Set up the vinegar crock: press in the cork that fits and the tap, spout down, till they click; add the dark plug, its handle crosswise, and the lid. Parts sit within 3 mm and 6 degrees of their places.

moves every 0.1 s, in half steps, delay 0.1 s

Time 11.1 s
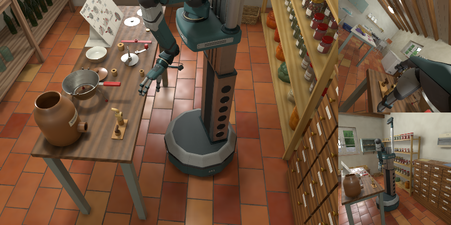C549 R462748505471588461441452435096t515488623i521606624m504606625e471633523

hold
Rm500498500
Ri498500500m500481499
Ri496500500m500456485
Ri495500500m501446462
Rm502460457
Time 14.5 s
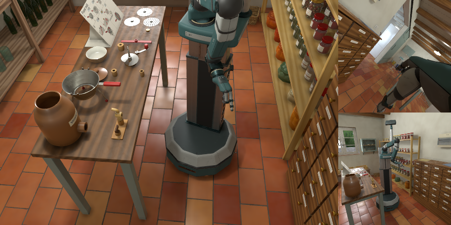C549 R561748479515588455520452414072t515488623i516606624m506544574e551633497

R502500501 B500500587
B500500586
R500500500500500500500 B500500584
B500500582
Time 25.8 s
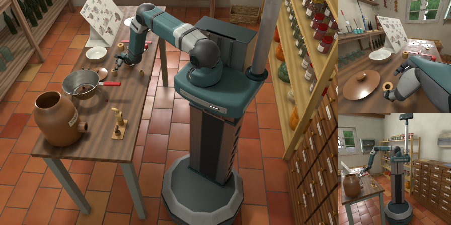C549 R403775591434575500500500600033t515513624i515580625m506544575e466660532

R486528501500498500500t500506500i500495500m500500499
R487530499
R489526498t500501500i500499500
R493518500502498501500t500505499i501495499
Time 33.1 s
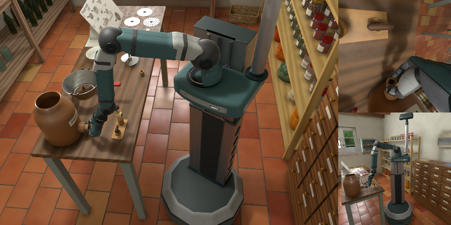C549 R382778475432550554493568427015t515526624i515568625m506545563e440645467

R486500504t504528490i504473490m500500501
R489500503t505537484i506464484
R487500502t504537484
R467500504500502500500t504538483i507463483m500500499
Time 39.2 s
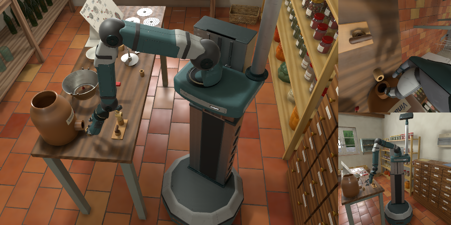C549 R387768469439556556473552419023t515520625i515574626m506544574e443636463

R501522487457540530500t500496500i500504500
R495528501458536531500
R487532518466530531500
R481532528476524530500
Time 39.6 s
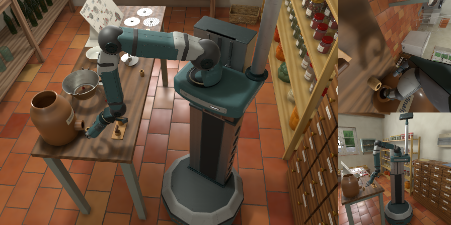C549 R387773468443561555442517420029t515516625i515578626m506544574e439647464

R483526529486516524500
R486518524493510517500
R492510514
hold
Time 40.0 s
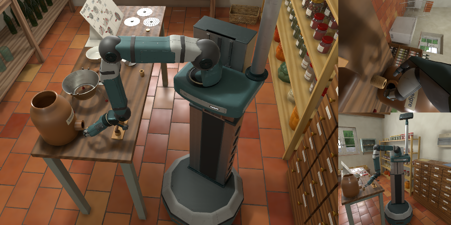C549 R383777473440558555433501426030t515516625i515578626m506544574e438655467

hold
hold
R495510504
R490520508500502500500t500501500i500499500
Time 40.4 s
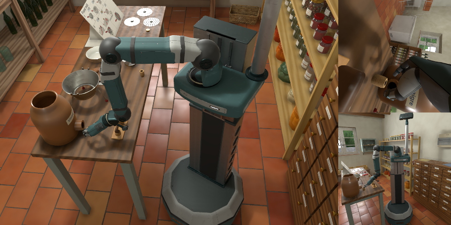C549 R382778474440557555432500426030t515516625i515578626m506544574e438657468

R489526510
R490526508500502500500t500502500
R491522507t500506499i500495499m500500499
R494520506t500501500i500499500m499500500
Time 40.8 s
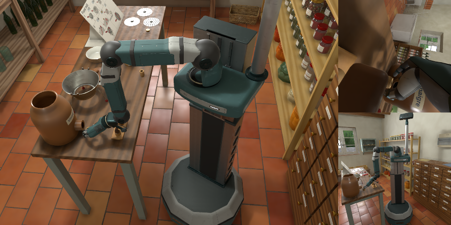C549 R380784476440557556431500427026t515519624i515576625m506544574e437662469

R495510504t500505499i500494499m500500499
Rt500499500i500499500m500500501
hold
Rt500503500i500496500
hold
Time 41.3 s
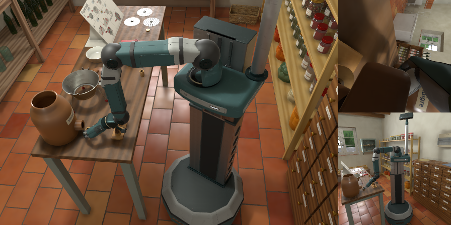C549 R380785476441557556431500427023t515520624i515573625m506543575e437664469

Rt500504500
Rt500504500i500496500
hold
Rt500501500i500499500
Rt500505499i500495499m500500498
Rt501510498i501490498m500500497
Rt501512497i502488497m500500497
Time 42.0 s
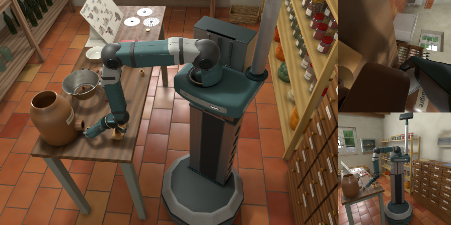C549 R380785476440557556431500427017t515525624i515569625m506543574e437664469

Rt501513497i502487497m500500497
Rm500500497
Rm500500497
Rm500500497
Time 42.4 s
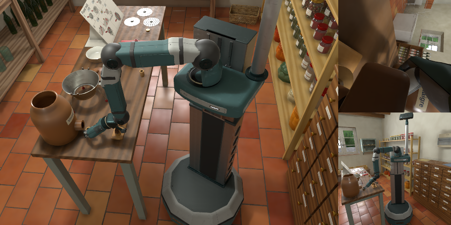C549 R380785476440557556431500427015t515526624i516567625m506544570e437664469

R501500498
R505490496m500500497
R510476492
R514462488500498500500m500500497
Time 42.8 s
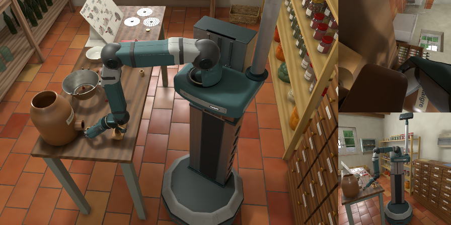C549 R380784476440557556431500427015t515525624i516567625m506544567e437663469

R517456480503494495500
R520462470508488479500
R524472463515482462500m500501499
R527478458522476448500
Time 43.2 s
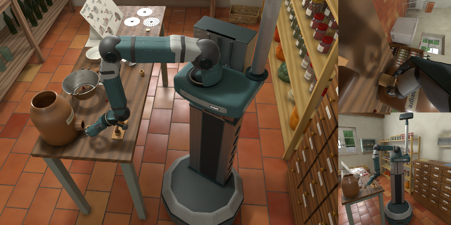C549 R384776470443561555437510423015t515525624i516567625m506544564e439648465

R531482455524470440500
R530488457523468437500
R531492460521466436500
R530498464521464436500
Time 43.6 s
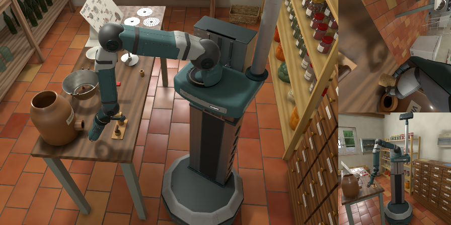C549 R392773462459572556467545417016t515525624i516567625m506545563e444635459

R528504468519462437500
R526508471517462436500
R526512476514460434500
R526518480511460434500
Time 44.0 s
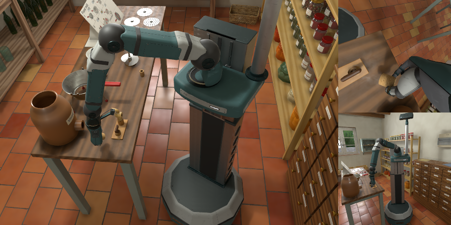C549 R399774456478579557515561422016t515525624i516567625m506545563e443639454

R525524485508462435500
R525528489504464435500
R525532494501466436500
R523532497497470442500
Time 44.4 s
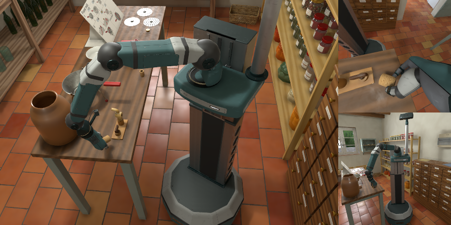C549 R405779453501581558562545436016t515525624i516567625m506545563e439661450

R519530499494474450500
R515524502494482464500
R511520502495488476500
R504512500497494489500
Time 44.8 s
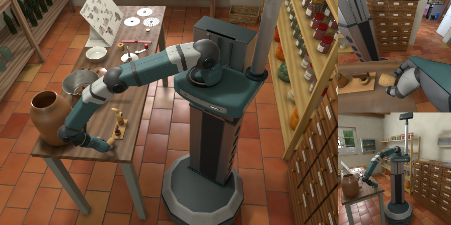C549 R409785453517581557583519447016t515525624i516567625m506545563e441683450

hold
hold
hold
hold
R500502493502500501500
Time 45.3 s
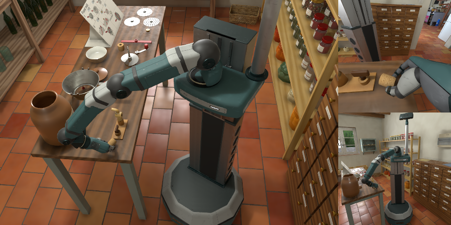C549 R409786453518581556584517449016t515525624i516567625m506545563e441685450

R496504486502500504500
R497504482502500504500
R497506482502500504500
R496508486502500504500
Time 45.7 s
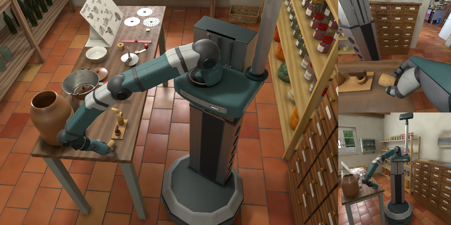C549 R409787450517580558584519449016t515525624i516567625m506545563e442687448

R498510492
R499508497
R500502500499500502500t502510498i501491498
Rt500503499i500497499
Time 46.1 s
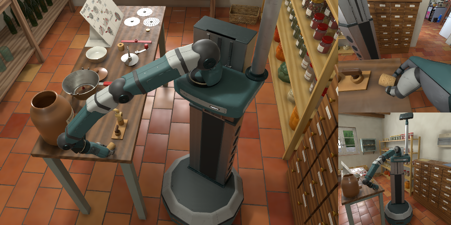C549 R408788448516580558584521449016t515525624i516567625m506545563e443688448

Rt500499500i500501500
Rt499497500i500503500
Rt500495500i500505500
Rt500493500i500507500m500499505
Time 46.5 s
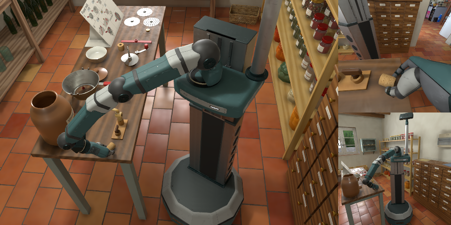C549 R408788448515580558584521449019t515523624i516570625m506545563e442688448

R500500500t500495500i500505500m500500506
Rt500498500m500500506
Rm500500506
hold
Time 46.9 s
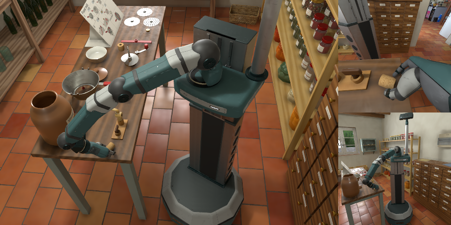C549 R408788448515580558584521449027t515518624i516576625m506544570e442688448

Rm500500503
hold
Rm500500501
R500498500
R500486500
